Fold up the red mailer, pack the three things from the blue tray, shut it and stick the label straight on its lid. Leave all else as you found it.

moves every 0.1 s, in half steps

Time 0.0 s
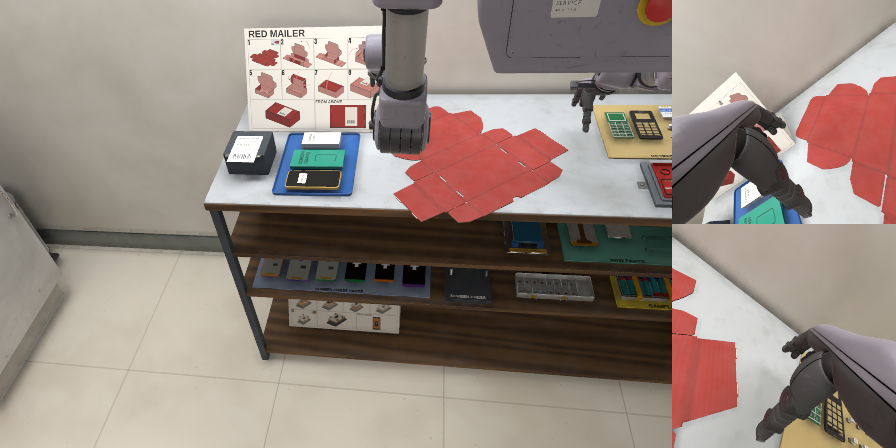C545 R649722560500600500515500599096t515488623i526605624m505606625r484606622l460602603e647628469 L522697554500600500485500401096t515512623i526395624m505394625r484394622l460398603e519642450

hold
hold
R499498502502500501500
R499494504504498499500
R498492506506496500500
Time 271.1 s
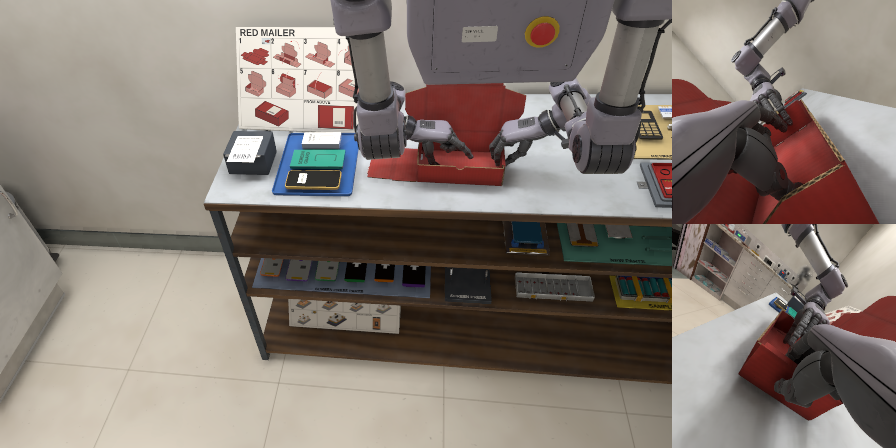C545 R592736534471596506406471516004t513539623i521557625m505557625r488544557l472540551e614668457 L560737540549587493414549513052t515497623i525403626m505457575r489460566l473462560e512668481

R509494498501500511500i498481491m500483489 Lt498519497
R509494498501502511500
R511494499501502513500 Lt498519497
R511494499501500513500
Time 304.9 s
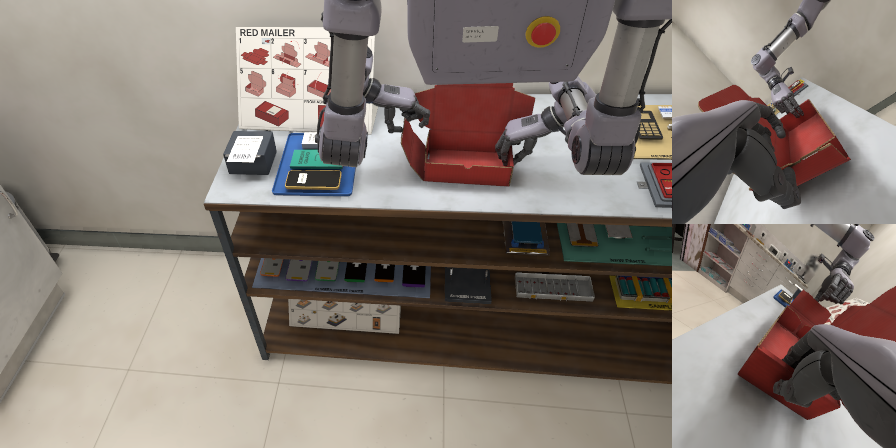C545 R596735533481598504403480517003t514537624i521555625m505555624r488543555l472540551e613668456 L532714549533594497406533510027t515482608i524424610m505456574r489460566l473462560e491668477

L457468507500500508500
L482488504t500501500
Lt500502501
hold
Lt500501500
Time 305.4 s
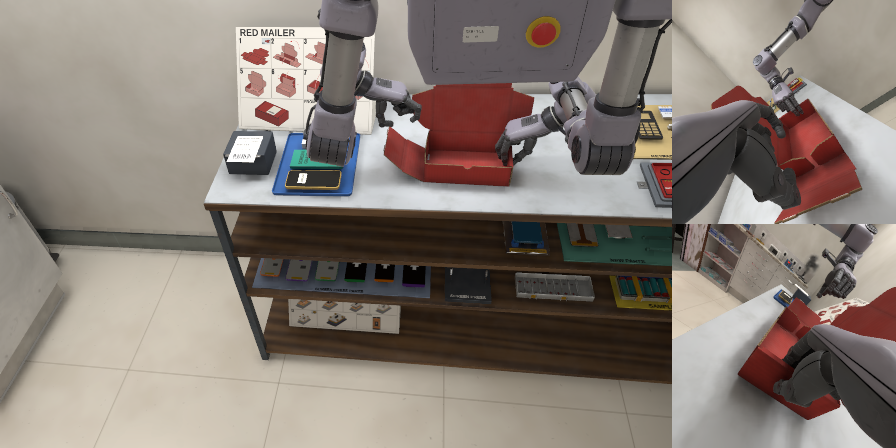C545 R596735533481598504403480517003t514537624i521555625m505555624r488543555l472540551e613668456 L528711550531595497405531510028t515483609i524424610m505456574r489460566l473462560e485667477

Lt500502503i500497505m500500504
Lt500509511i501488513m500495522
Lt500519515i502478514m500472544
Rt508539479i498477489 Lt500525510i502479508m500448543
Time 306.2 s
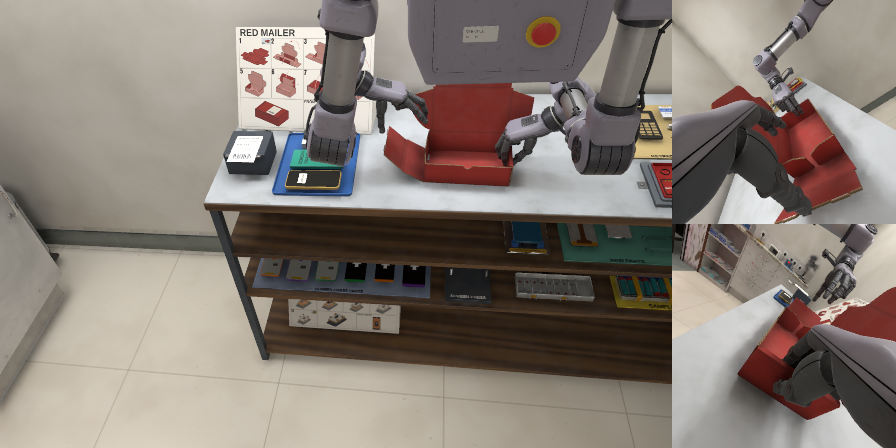C545 R596735533481598504403480517003t514537624i521555626m505555624r488543555l472540551e613668456 L528711550531595497405531510096t515511623i526395624m505396625r489460566l473462560e485667477

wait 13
Ri498476488m500482489
hold
hold
hold
hold
L480506499t500492502i500502501m500502500
L461512500501502498500t500489502i499505501m500506500
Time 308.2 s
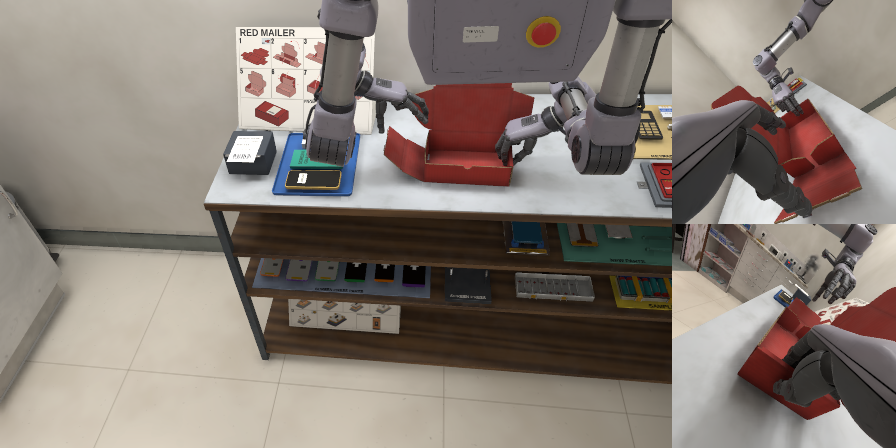C545 R597735533481598504403480517003t514537624i521555626m505555624r488543555l472540551e613668456 L527712550531595497405531510096t515511623i526395624m505394625r489460566l473462560e484666477

L449514499499504498500t500487501i499508501m500509500
L451514499t500488500i499510500m500510500
L452514500501504498500t500489500i499510500m500510500
L452514500t500495500i499510500m500511500
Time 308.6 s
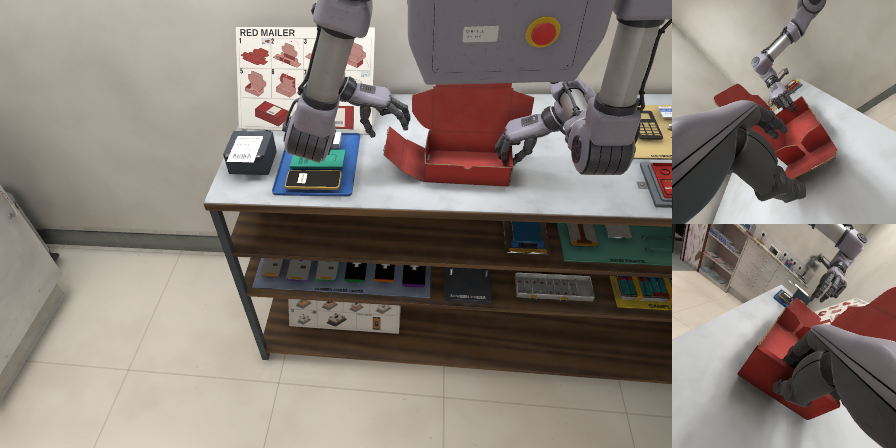C545 R596735533481598504403480517003t514537624i521555626m505555624r488543555l472540551e613668456 L517715550532595496406532512073t515495624i525407625m505406625r489460566l473462560e474663479

L451514499501504498500t500495500i499510500m500511500
L451514497i500505500m500505500
L452514500498502499500t500499500i500499500m500501500
L452514500498502499500t500491500i500503500m500503500r500500499l500500499
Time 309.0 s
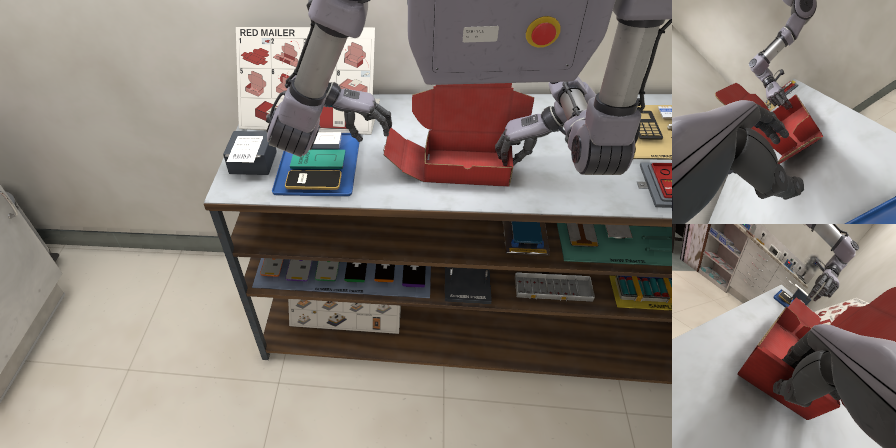C545 R596735533481598504403480517003t514537624i521555626m505555624r488543555l472540551e613668456 L507718550533594495407533514061t515490624i524415625m505415625r489460566l473462560e466660481

L455516498501504498500t500499500i500502500m500502500l500501500
Rt508538480 L459524497t500495500i500503500m500503500
L482548499501502502500t500503500m500501500
L503570497m500499500r500500501
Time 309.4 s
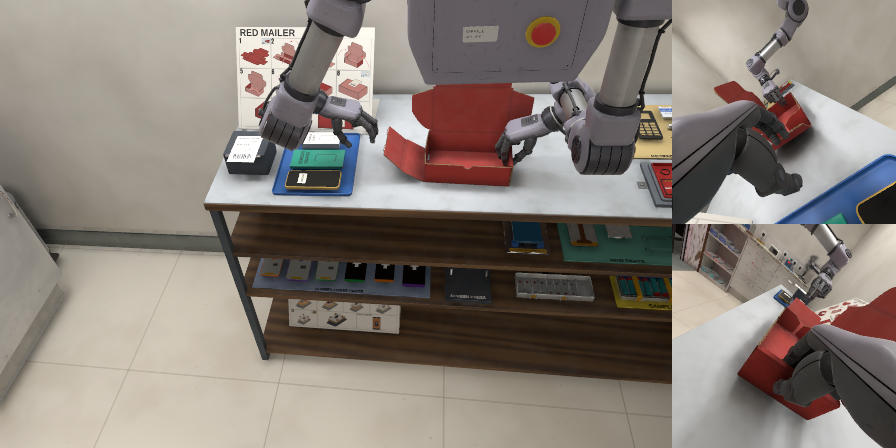C545 R596735533481598504403480517003t514537624i521555625m505555624r488543555l472540551e613668456 L499724549533594495407534516054t515486625i524417626m505418625r489460565l473463560e464659484

L533556492498500491500m500499500
L546526490495500478500
L550504491494500467500
L550498491493500463500
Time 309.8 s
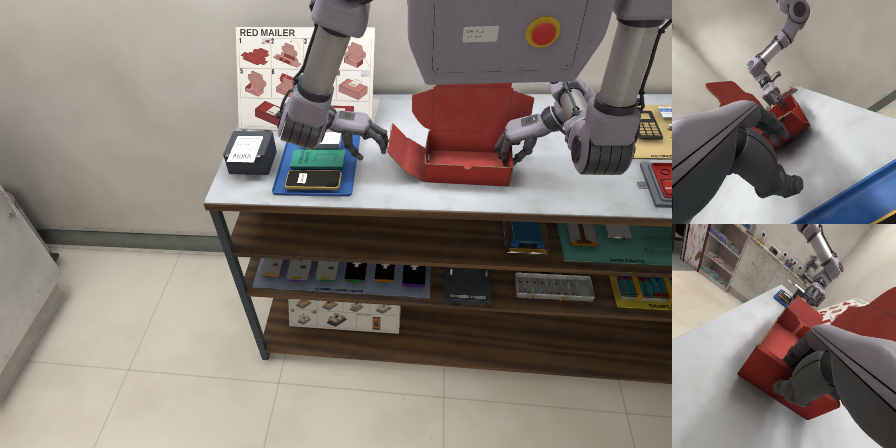C545 R596735533481598504403480517003t514537624i521555626m505555624r488543555l472540551e613668456 L508731548546588492413547515057t515489625i524417626m505417625r489460566l473463560e472662488

L552494491493500463500
L554492490493500465500
L559490489492500467500
L563488488494500469500
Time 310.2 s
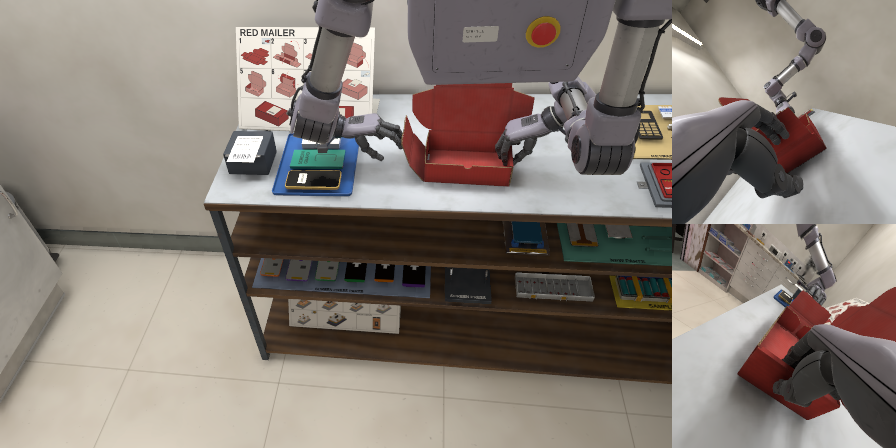C545 R596735533481598504403480517003t514537624i521555625m505555624r488543555l472540551e613668456 L521729546567573488428568512057t515489625i524417626m505417625r489460566l473463560e478663494

L563488488496500476500
L566490486498500483500t500498500i500502500m500502500
L565496488t500499500i500501500m500501500
L565502488499500502500t501490499i500504500m500505499r500500498l500499499
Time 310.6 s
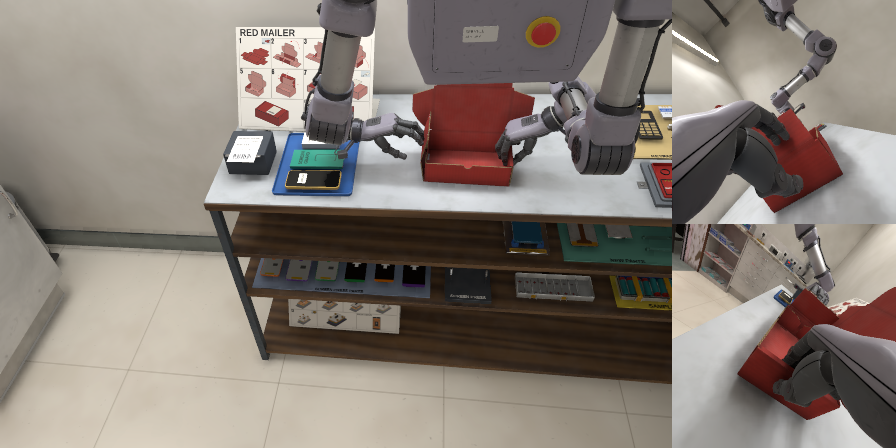C545 R596735533481598504403480517003t514537624i521555625m505555624r488543555l472540551e613668456 L535726543576563487438577511054t515488625i524420625m505418625r489460566l473463560e485666493

L554506490501502513500t501477496i499510499m500511498r500500497l500500498
L542508490504500524500t503463490i499517497m500518495r500500497l500500497
L531508492506500533500t503464487i499519495m500520494r500500497
L522510494507500537500t499516503i500495501m500496502r500500502l500500502
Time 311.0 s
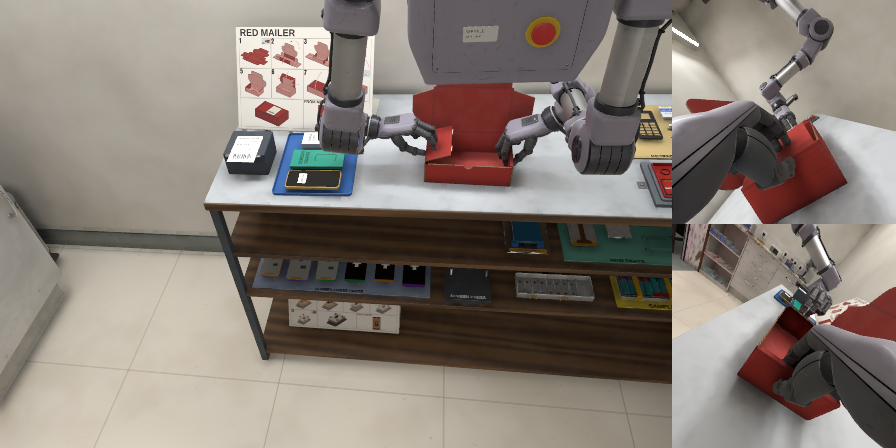C545 R597735533481598504403481517003t514537624i521555625m505555624r488543555l472540551e613668456 L543728541566574488427567513014t516464620i522433623m505436621r489460563l473463557e492668485

L522510495508500539500t499522504i501490502m500488505r500500503
L522514495508498539500t499526505i501486503m500485506
L512516495508498541500t499516502i500496501m500490503
L505518497506500541500t500501500i500501500
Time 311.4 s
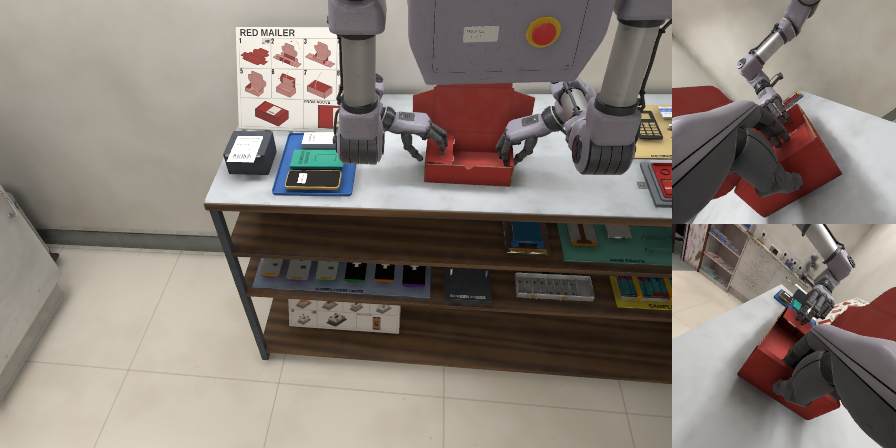C545 R597735533481598504403481517003t515537624i521555625m505555624r488543555l472540551e613668456 L546731541543590493411543516051t515488625i523422626m505421626r489460566l473463560e502669477

L507524498506500541500t500494500
L507528498506500539500t500493499i500502499m500502500
L505520497506500524500m500504499
Li500502500m500505499
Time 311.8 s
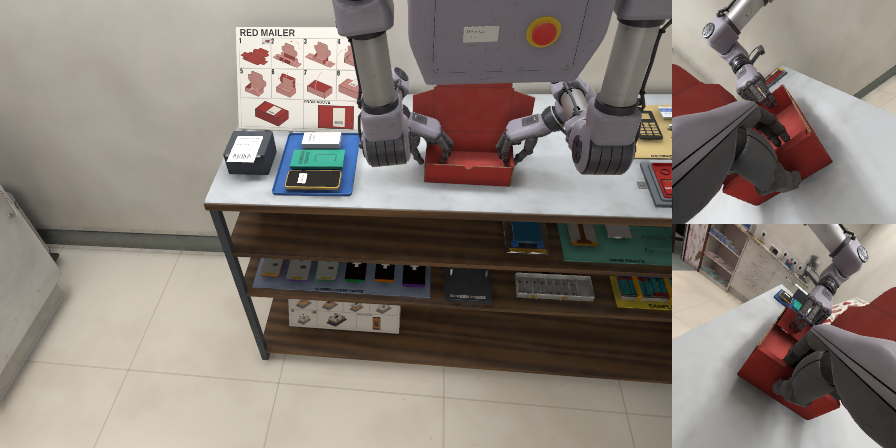C545 R597735533481598504403481517003t515537624i521555625m505555624r488543555l472540551e613668456 L547735541520598496404520517044t515482624i523424625m505421626r489460566l473463560e514668474

hold
L498500499499500502500
Lm500503499
hold
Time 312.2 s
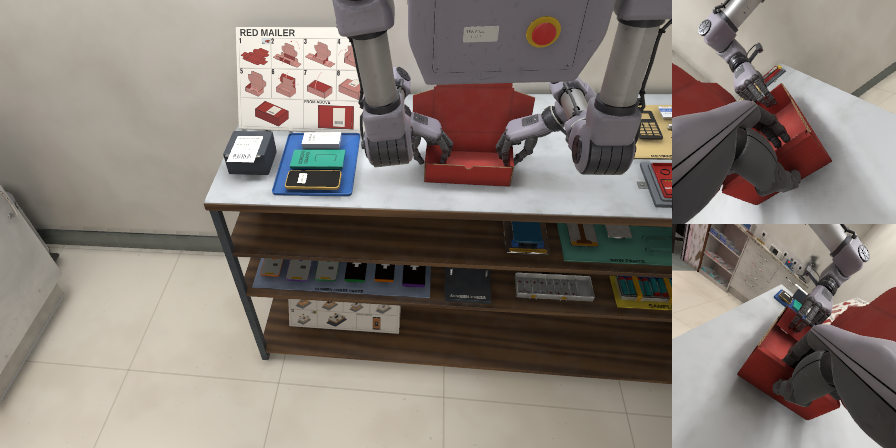C545 R597735533481598504403481517003t515537624i521555625m505555624r488543555l472540551e613668456 L547735541519598497403519517042t515481624i523425625m505424625r489460566l473463560e515668474

Lm500501499
L500502500501500504500t500496500i500500501
L502502501502500509500i500499500m500500501
L502502501503500513500i500500499m500500501
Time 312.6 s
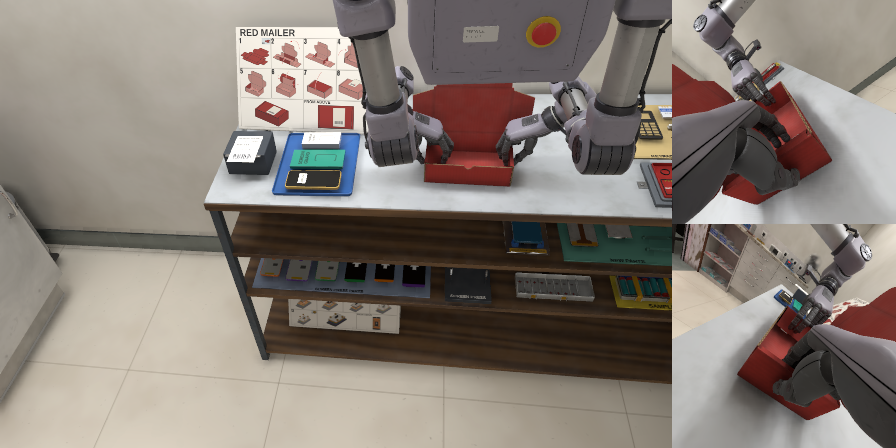C545 R597735533481598504403481517003t515537624i521555625m505555624r488543555l472540551e613668456 L547735541515599497403515517040t515479624i523424626m505424625r489460566l473463560e516668474

Ri498476487m500482488 L498502501503500513500t500495500i500506499m500503500
L496502501t500495499r500500499l500500499
L491502502t500495499m500504499r500500498l500499498
L489502501t501495499i500505500m500505499
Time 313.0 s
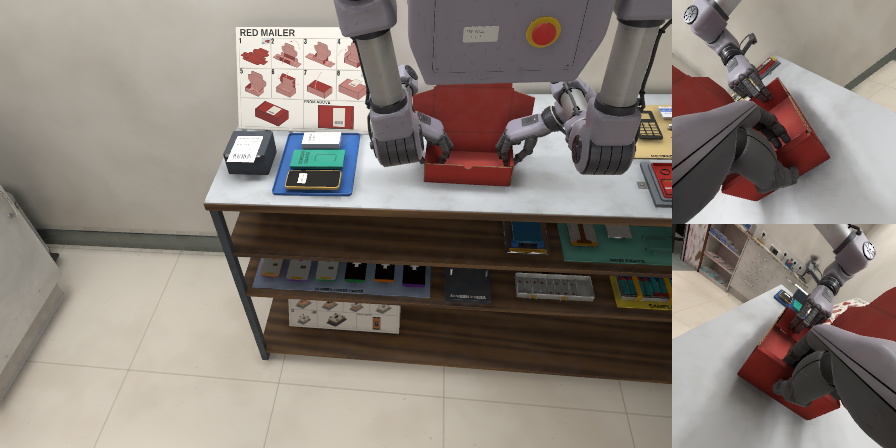C545 R597735533481598504403481517003t515537624i521555625m505555624r488543555l472540551e613668456 L546736541511599498402511517035t515476624i523426625m505425625r489460564l473462558e519667474

L489502501i500506500r500500498
Li500506499l500500499
Lt500497500i500506499m500504499
Lm500504499
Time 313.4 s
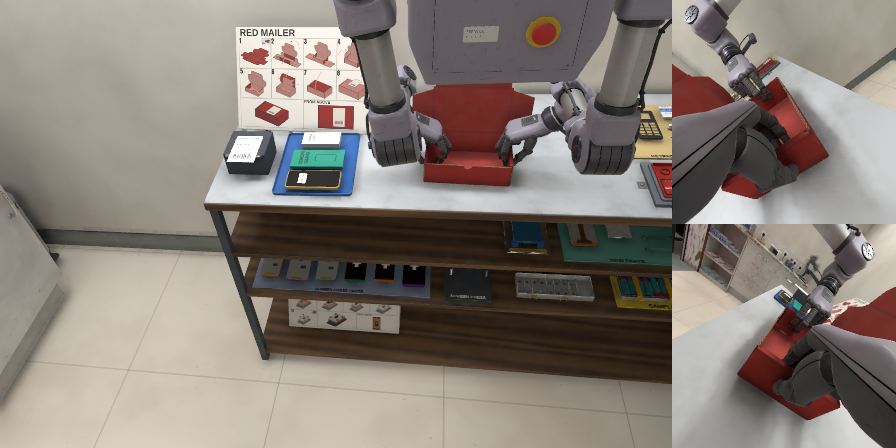C545 R597735533481598504403480517003t515537624i521555625m505555624r488543555l472540551e613668456 L546736541511599498402511517030t515473624i523429625m505428625r489460563l473462557e518667474

Lt500497500i500505499
L496500501i500505499
L491500502498500493500t500497499i500505499m500503499
L487500501498500485500t500496499i500506499m500504499
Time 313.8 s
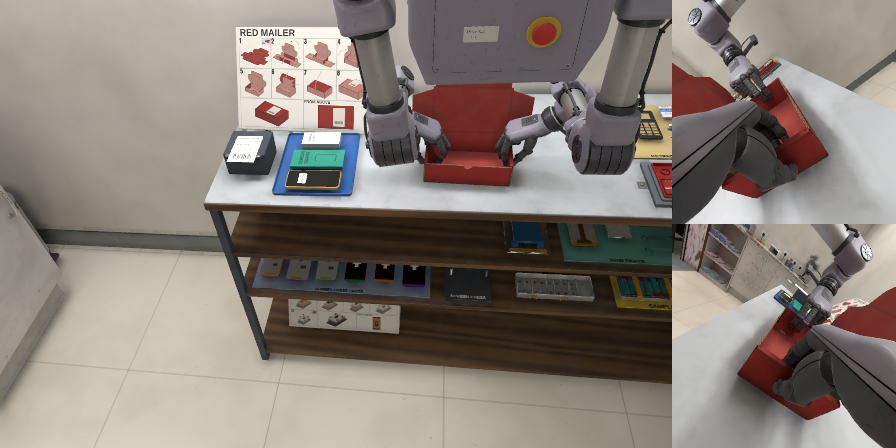C545 R597735533481598504403480517003t515537624i521555625m505555624r488543555l472540551e613668456 L545736542514599497402514517027t515472623i523430625m505429625r489460563l473462557e517668474

L485500502496500482500t500496499m500504499
L487500501496500484500t501496499r500500499l500500499
L489500501497500487500t501495499i500506499
L489500501498500485500t501495499i499506499m500504499
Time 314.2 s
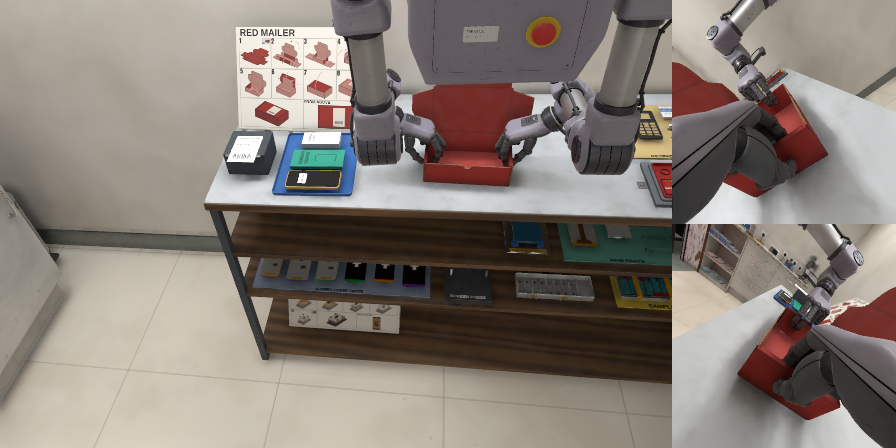C545 R596735533481598504403480517003t515537624i521555625m505555624r488543555l472540551e613668456 L543736542524597496405525517021t516467622i522431625m505431624r489460562l473462556e509669476

L489500501498500485500t500495499i499507499
L489498501498500485500t500495499i499508499m500505499
L492498500498500485500t500494499i499508498m500506499r500499499
L492500500497500487500t501494498i499509497m500507498l500500499
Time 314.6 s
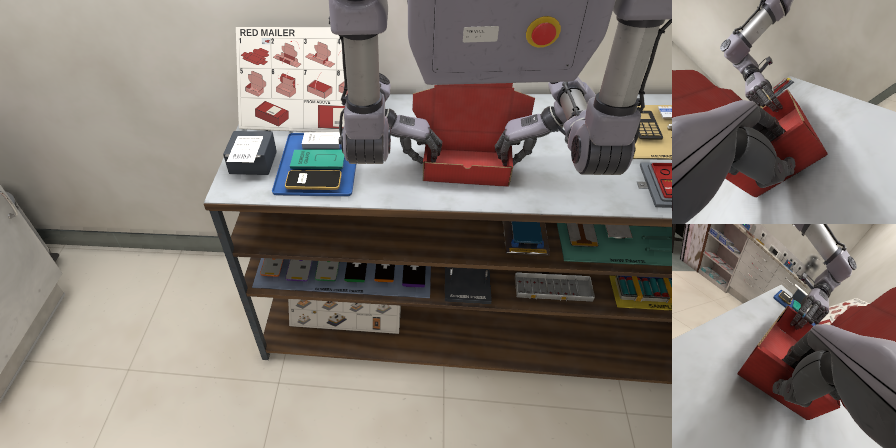C545 R596735533481598504403480517003t515537624i521555625m505555624r488543555l472540551e613668456 L543736542534594494408535516016t515464622i522433625m505432625r489459562l473462556e503669478

L492500500497500487500t501492498i499510497m500508498
L492498500497500487500t501491497i499511497r500500499
Rt508537481i498475487 L492498500498500491500t501491497i499512497m500509497l500499499
L494500500499500496500t501490497m500510496
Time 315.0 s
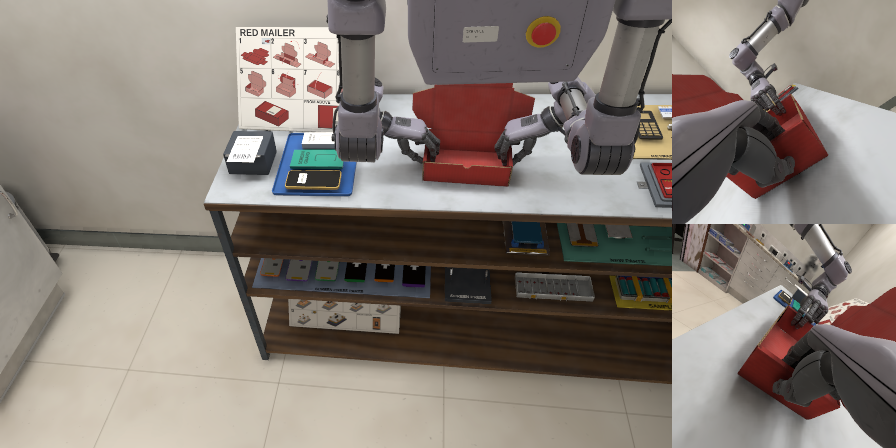C545 R596735533480598504403480517003t515537624i521555625m505555624r488543555l472540551e613668456 L542736542541591493410542516015t515463622i522433626m505432625r488459561l473461555e500669480

Lt501489497i499513497
Lt502488496i499514496m500511496r500500499
L496498499t502487495m500512495
hold
Lt502486494i499515495m500513495l500500499
Lt502485494i499516495r500499499
Lt502484493m500514494
Lt502483493i499517494
Lt503482493m500515494
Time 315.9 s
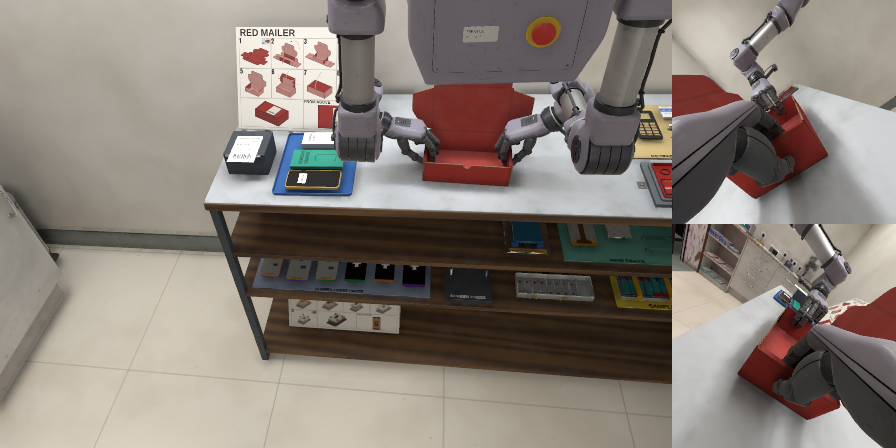C545 R596735533480598504403480517003t515537624i521555625m505555624r488543555l472540551e613668456 L542736542541591493411542516014t515462622i522434626m505433625r488458559l473461553e499669480

Lt503481492i499518494m500515493r500500499l500500499
hold
Lt503479491i498519494m500516493
Lt503478490i498519493l500499499
hold
Lt504476489i498520492m500517492r500500499
hold
Lt503478490i499518494m500516493
L502498499t501491497i499508498m500507498
L509496498501500502500t500501500i500499500m500499500r500500501
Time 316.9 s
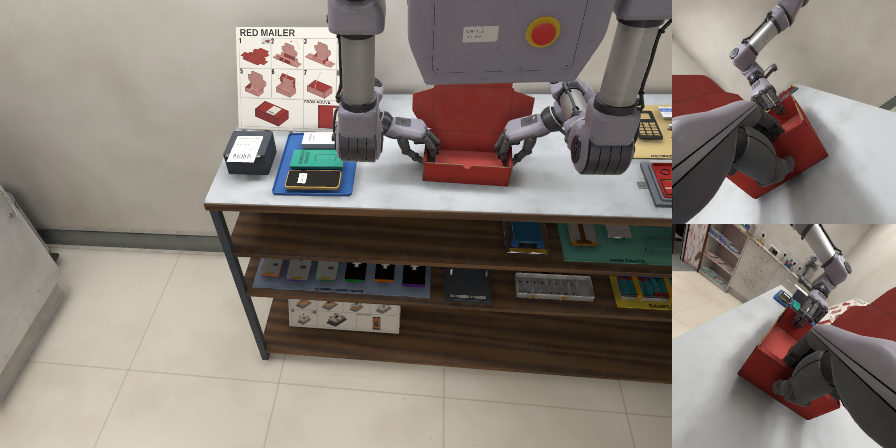C545 R596735533481598504403480517003t515537624i521555625m505555624r488543555l472540551e613668456 L542735542541591493410541516015t515463622i522434626m505433625r488458557l472460552e500669480

L516496496503500513500
L518500494504500524500
L518502496505500528500i500501500m500501500
L513504497505500528500t500500501i500503499r500502508l501502508
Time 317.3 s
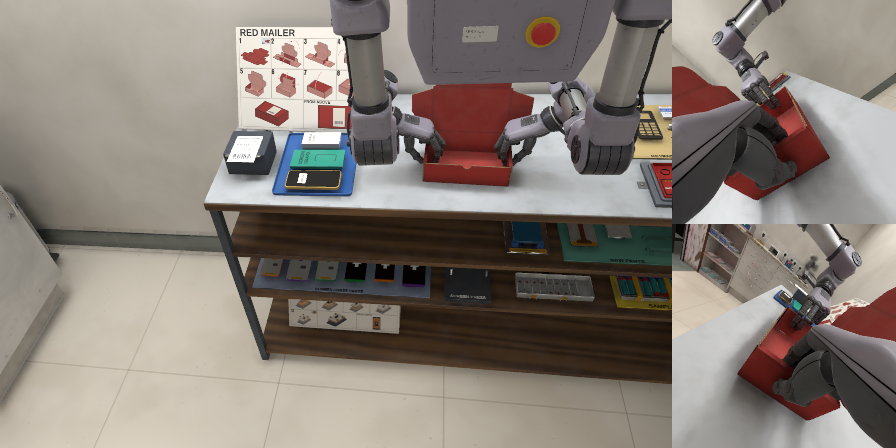C545 R596735533481598504403480517003t515537624i521555625m505555624r488543555l472540551e613668456 L544736542525597496405525517022t515469623i522432626m505432625r488458558l472460552e508669476

L511506497504500526500t501493499i500506499m500504499r500502506l501502506
L509506496503500521500t502486496i499508498m500506498r500500502l500501502
L507504496501500513500t502483495r500500497
Lt502488496i500503499m500502499r500500497l500500498
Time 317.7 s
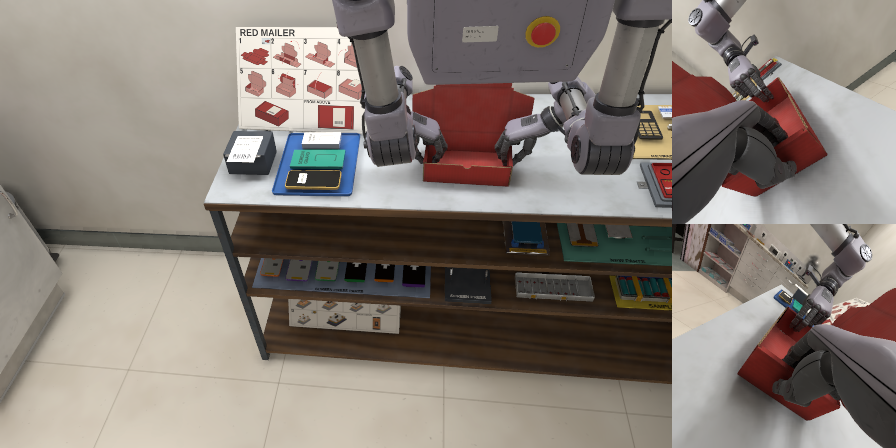C545 R596735533481598504403480517003t515537624i521555625m505555624r488543555l472540551e613668456 L544736542512599498402512517017t515468624i522437625m505436624r489460561l473462556e516668474

L505502497t501490498i500501500r500500497l500500498
Rt506537481i498474486 L505502497500500500500t502488497i500502500r500499497l500500498
Lt503476491i499508498m500507498l500499498
Lt505464482i499516494m500513494r500499498l500499498
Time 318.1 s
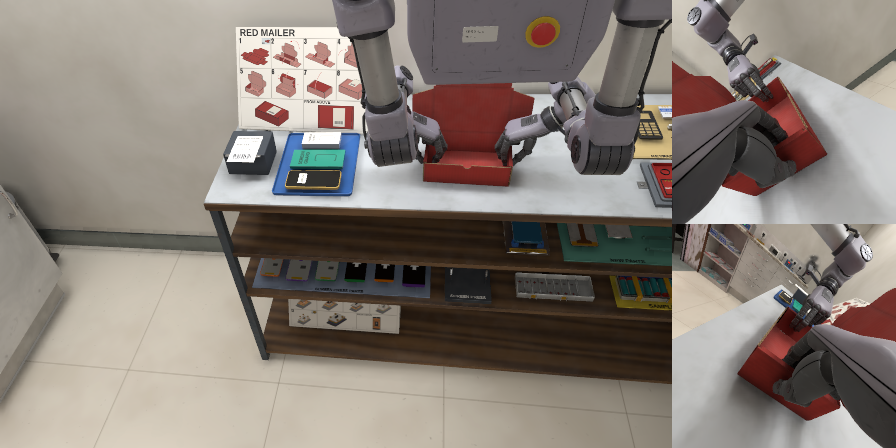C545 R596735533481598504403480517003t515537624i521555625m505555624r488543555l472540551e613668456 L544736542512599498402512517016t514467624i522436625m505436624r488459558l473461553e516668474

Lt506462480i499517494m500515494
Lt506461479i499518493m500515493r500499498l500499498
L503502497m500515494
L499502498r500499499l500499499
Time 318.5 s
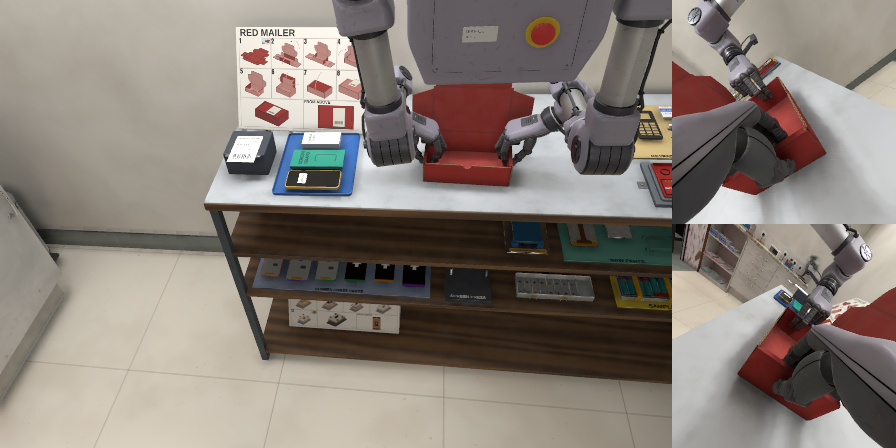C545 R596735533481598504403480517003t514537624i521555625m505555624r488543555l472540551e613668456 L544736542512599498402512517014t514466623i522437625m505437624r488458556l472460551e516668474

L496502499
L494502500
L492502500499500498500
L490502499499500496500
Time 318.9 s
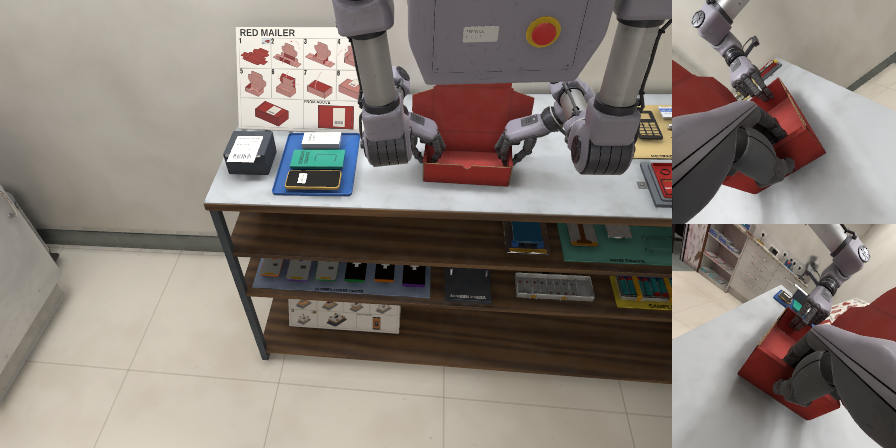C545 R596735533481598504403480517003t514537624i521555625m505555624r488543555l472540551e613668456 L543736542514599497402514517014t514464623i522436625m505435625r488457556l472460551e514668475

L489502501498500493500t506464481i498520493m500517493
L489502501498500491500
L489502501498500491500
L490502499500500492500t506467481i498522491m500519491
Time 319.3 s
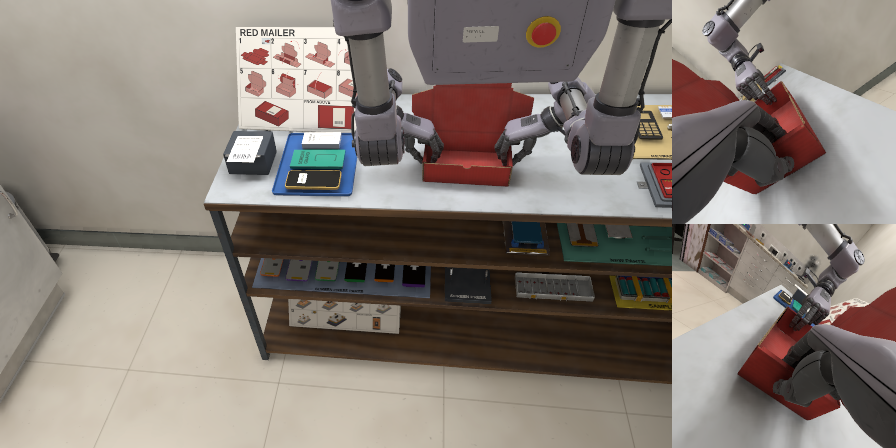C545 R596735533481598504403480517003t514537624i521555625m505555624r488543555l472540551e613668456 L543736542521598496404521517013t514462622i522434626m505434625r488457556l472460551e510668476

L489500501500500492500
L490500499498500491500
L489500501498500493500
L489502501498500493500t506468483i498523491m500521491
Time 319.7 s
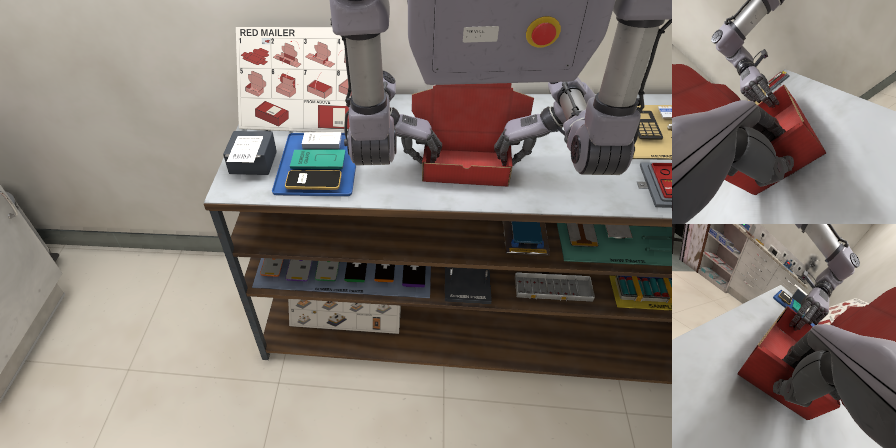C545 R596735533480598504403480517003t514537624i521555625m505555624r488543555l472540551e613668456 L542736542527596495405527516013t514461622i522434626m505433626r488457556l472460551e506669477

L491500502498500491500
L491500502498500491500
L491500502500500494500
hold
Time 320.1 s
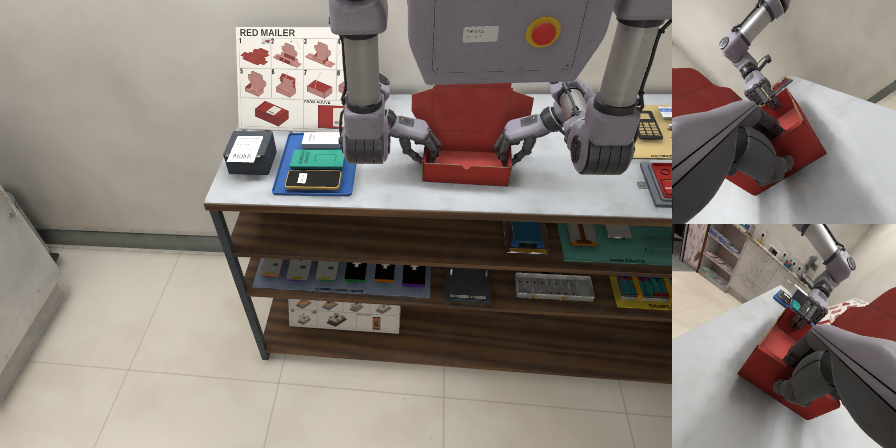C545 R596735533480598504403480517003t514537624i521555625m505555624r488543555l472540551e613668456 L542736542532594495407533516013t515461622i522433626m505433626r488457556l472460551e503669478

Rt507536482m500481488
Lt506470484i498525491m500522489
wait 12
L507496498499500502500t504479490i499518494m500516493
L518494496500500506500t501494498i500505499m500505499
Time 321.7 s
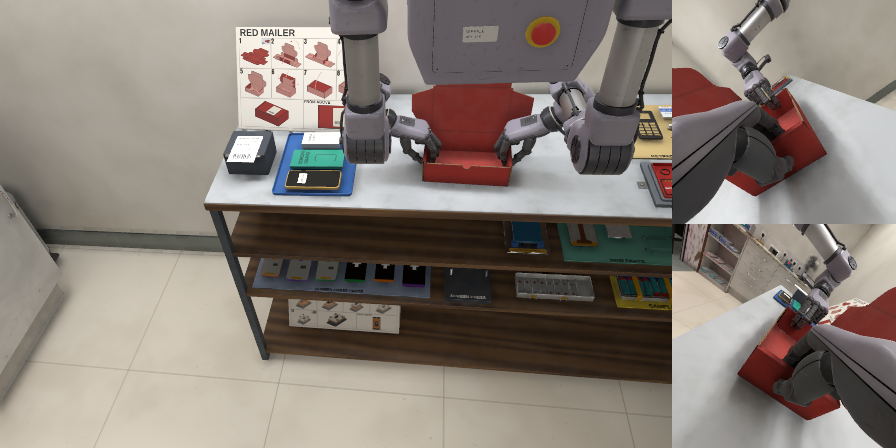C545 R596735533481598504403480517003t514537624i521555625m505555624r488543555l472540551e613668456 L542736542531595495406531516013t515462622i522434626m505434626r488457556l472460551e504669478

L524494496502500509500t500499500i500499500m500499500
L524496496501500511500t500498499
L522498495501500511500t501497498i500497500m500497500
L518500494503500513500t501494498i500498500m500498500
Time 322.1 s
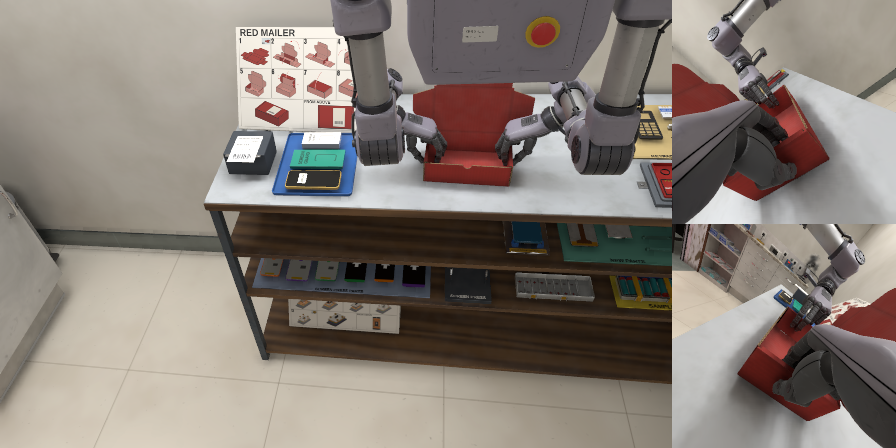C545 R596735533481598504403481517003t515536624i521555625m505555624r488543555l472540551e613668456 L545735542523597496404523517025t514472624i522432626m505431626r488457556l472460551e510668476

L518500494503500513500t501494498i500496500m500496500
L518500494503500513500t501500499i501493500m500493500r500501503l500501503
L516500496502500509500t502504499i501490499m500489499r500502506l500501504
L513500497500500506500t502505499i501491499m500490499r500503507l500501504
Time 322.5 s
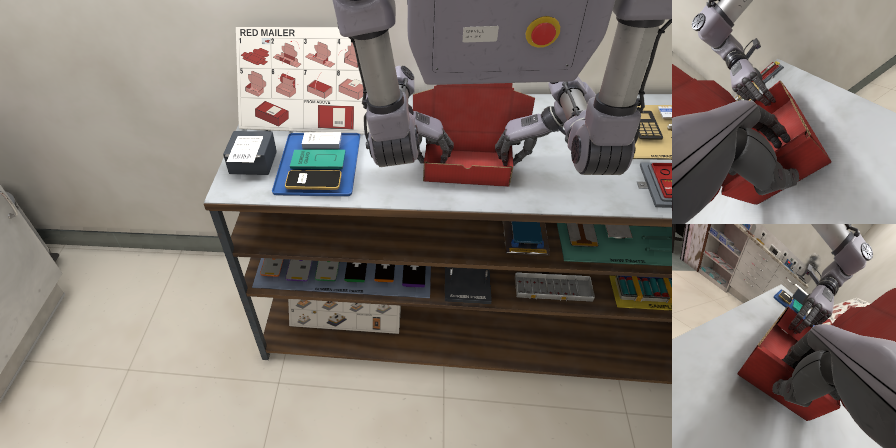C545 R596735533481598504403481517003t515536624i521555625m505555624r488543555l472540551e613668456 L547735541515599498403515517042t514480624i523423625m505422625r488459560l473461554e517668474

Lt503503500m500496500r500501506l500501504
Lt502500500m500502500r500501505l500501505
L498502499499500502500t501500500m500508500r500500503
L496502499501500504500t500492499i500504500m500503499r500500501
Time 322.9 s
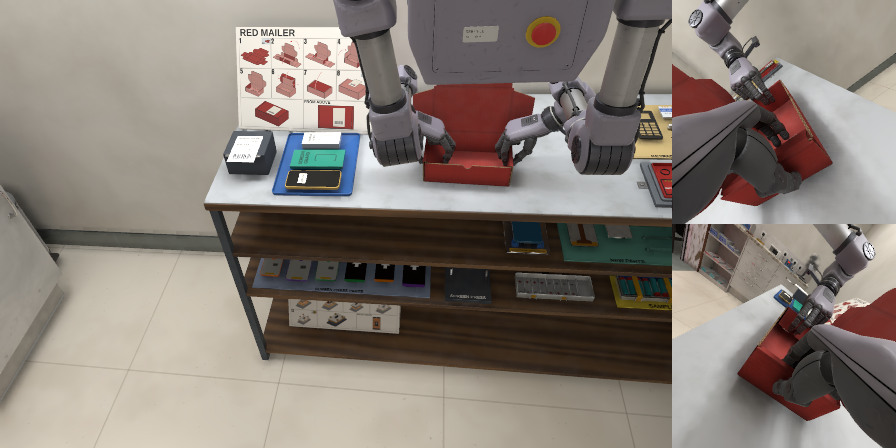C545 R596735533481598504403481517003t515536624i521555625m505555624r488543555l472540551e613668456 L547736541513599498402513517048t515484624i524419625m505423625r489460566l473462560e519667474

L494500498501500504500t501475495i499512499m500508498r500499498l500500498
L494500498501500504500t503461488i498519497m500514496r500500497
L494500500t505462486i499518496m500516495r500500497
L500500500t505464485i499517496m500516495r500500497l500500498
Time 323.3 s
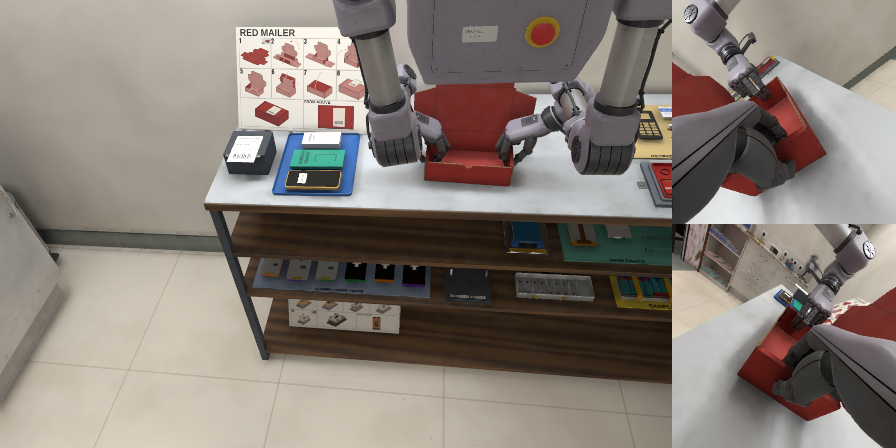C545 R597735533481598504403481517003t514536625i521554625m505554624r488543555l472540551e613668456 L545736541510600499402510517016t515467621i522436623m505435622r489460563l473462557e518667474

L504500499t504468486i499512497m500511497r500500497l500500498
L502500499t504468485i499513496m500511497r500500497l500500498
Lt505467485i499513496r500500497l500500498
L504500499t505467484m500511496r500499497l500500498
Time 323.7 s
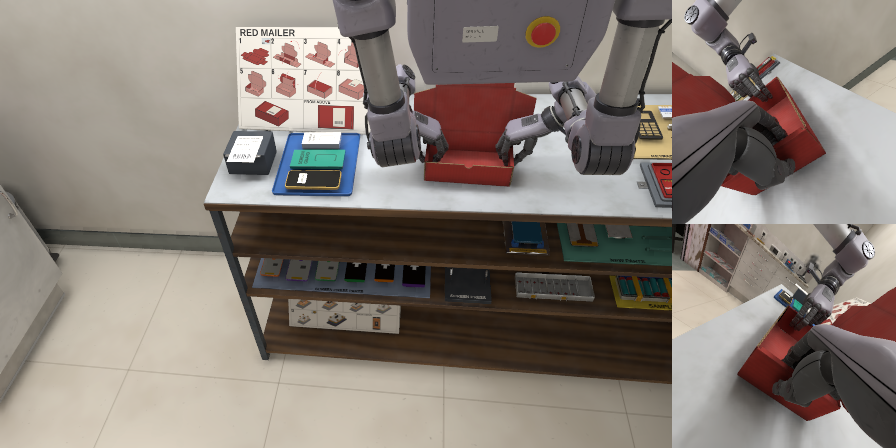C545 R597735533481598504403481517003t514536625i521554625m505554624r488543555l472540551e613668456 L545736542510599498402510517014t515466622i522436623m505436623r489459559l473462555e518667474

L504500499498500493500l500499498
L502500499497500487500r500499498l500499498
L502500501498500485500
L502500501498500485500r500499499l500499498
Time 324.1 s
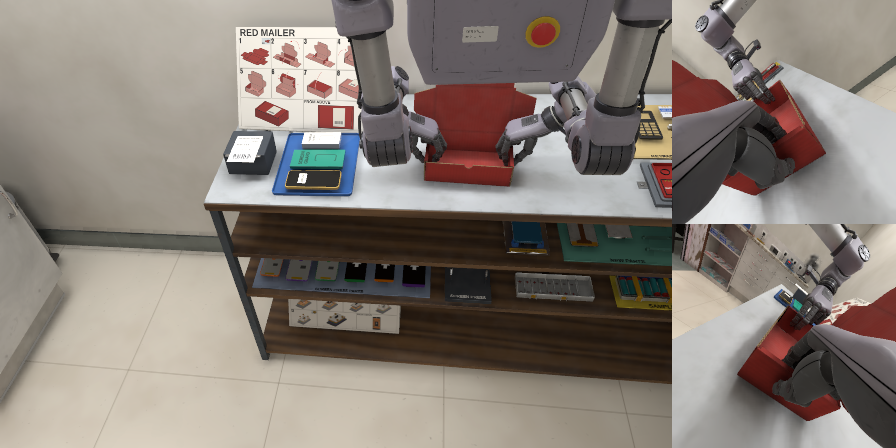C545 R597735533481598504403481517003t514536625i521554625m505554624r488543555l472540551e613668456 L544736542517598497403517517013t515465622i522437624m505436623r488458557l473461552e514668475

L502500499496500484500
L502500499496500482500
L502500499498500483500
L502500499498500485500
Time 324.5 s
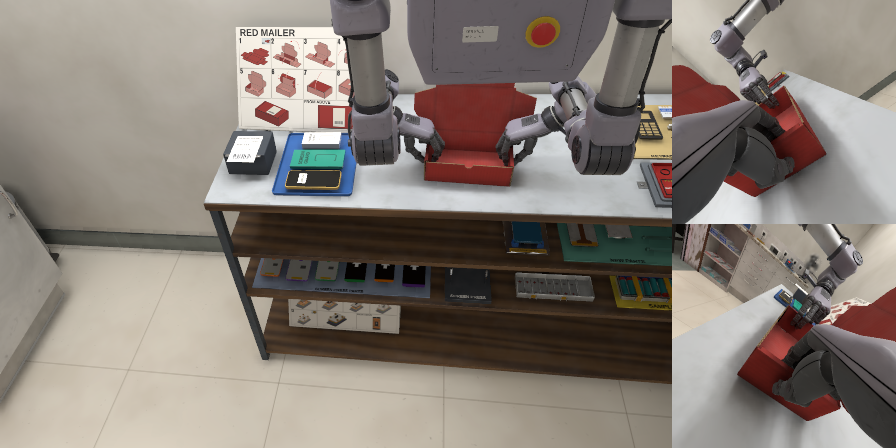C545 R597735533481598504403481517003t514536625i521554625m505554624r488543555l472540551e613668456 L544736542527596496405527517012t515463622i522437624m505436623r488457557l472460551e508669476

L502500499496500484500t504471485i499514495m500512495l500499500
L500500500496500482500
L500500500496500482500
Ri498474485m500483489 L500500500496498482500
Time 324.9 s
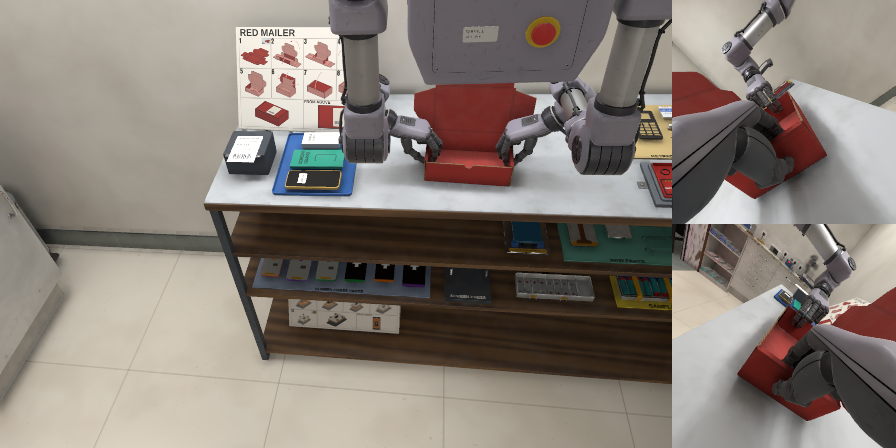C545 R597735533481598504403481517003t514536625i521554625m505554624r488543555l472540551e613668456 L543736542536593494409537517011t515463621i522437624m505436624r488457557l472459551e503669479

L500500500496498482500
L498500499496500484500
L500498500497500489500
Lt504473487
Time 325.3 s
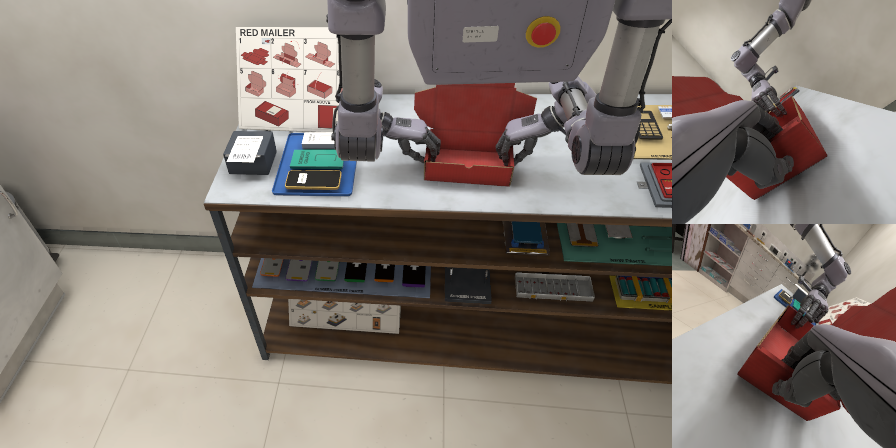C545 R597735533481598504403481517003t514536625i521554625m505554624r488543555l472540551e613668456 L543735542544590493412544516010t514462621i522437624m505436624r488457557l472459551e500669481

hold
L502500499
hold
hold
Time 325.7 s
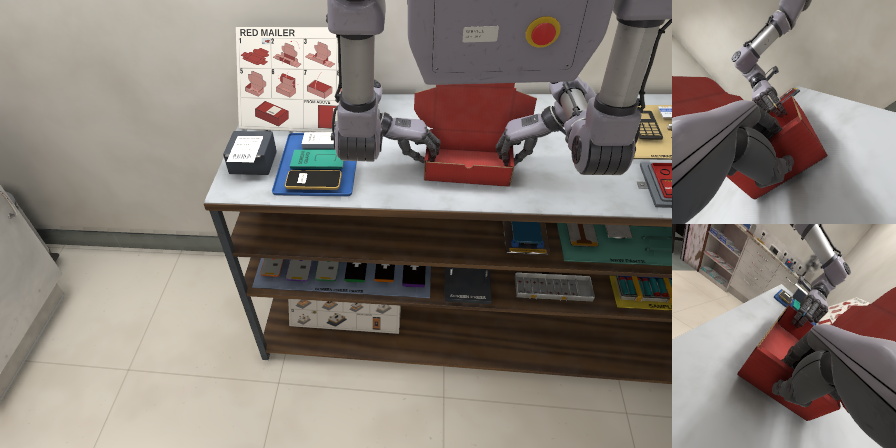C545 R597735533481598504403481517003t514536625i521554625m505554623r488543555l472540551e613668456 L543736542544590493412545516009t515461621i522437624m505437624r488457557l472459551e499669481

hold
hold
hold
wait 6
Lt504475488m500512494
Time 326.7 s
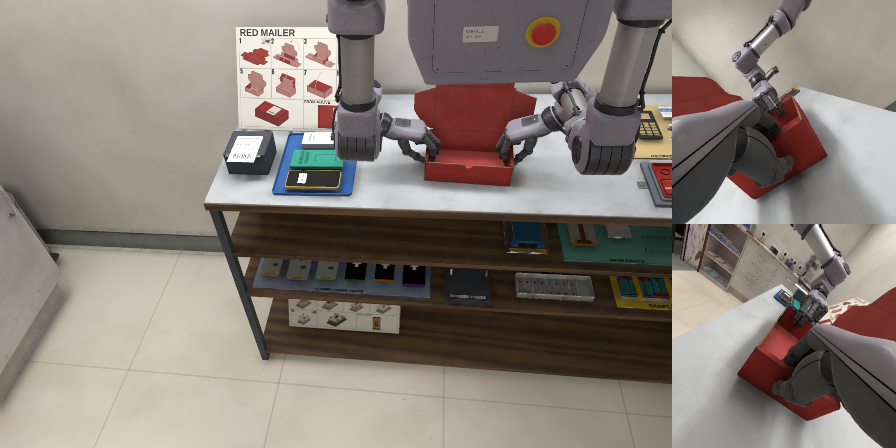C545 R597735533481598504403481517003t514536625i521554625m505554624r488543555l472540551e613668456 L543736542544590493412545516009t515461621i522438624m505437624r488457557l472459551e499669481

hold
Lt504470486i499518493m500516492
hold
hold
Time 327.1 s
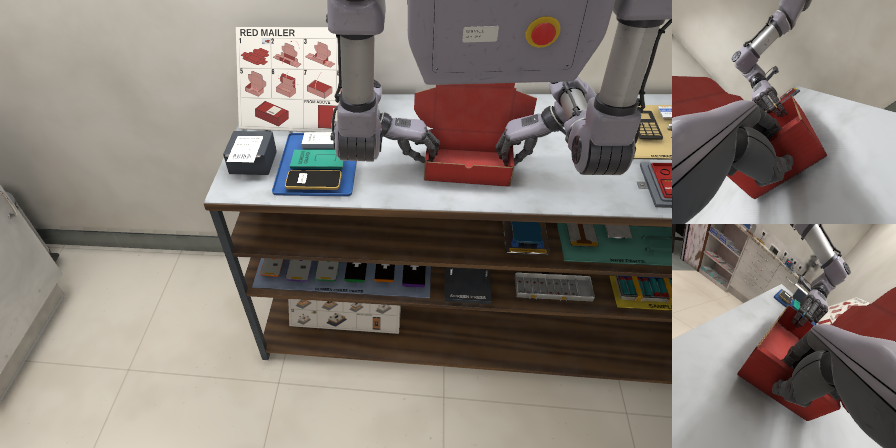C545 R597735533481598504403481517003t514536625i521554625m505554623r488543555l472540551e613668456 L543736542544590493412545516005t514460621i522441623m505440623r488457557l472459551e499669481

hold
L502500501
L500500500
L496500501
